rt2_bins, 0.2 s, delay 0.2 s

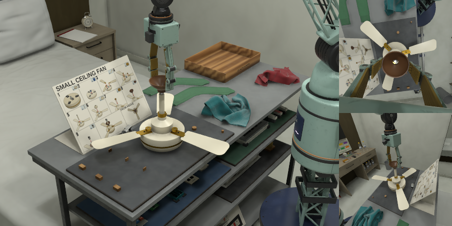R 734 157 1104, 0 0 -100, -60 80 0, 96. Base. Camera 627 1719 1885, 4 -86 -51, -100 -5 0

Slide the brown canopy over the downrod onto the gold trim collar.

0 128 128 125 128 128 128 135 128 128 128
